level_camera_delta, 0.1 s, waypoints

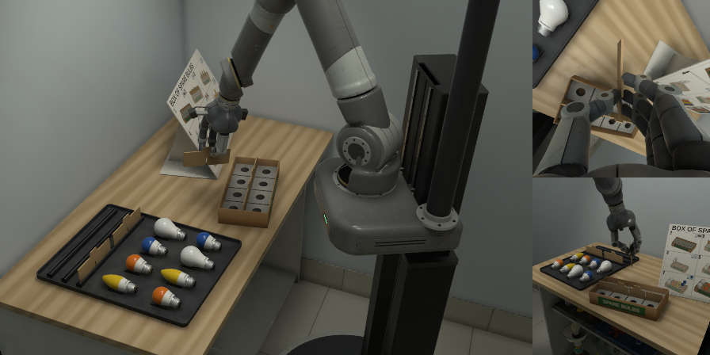R -128 970 1582, -25 95 18, -25 -25 94, 0, tips 0 -12 175, 30 8 178, 0 9 178, -30 9 178. Base. Camera 1160, 1 56 83, 100 -3 0

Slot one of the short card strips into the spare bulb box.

R561510544494521496500t500518491i500491496m500490496r500492497 B500500500
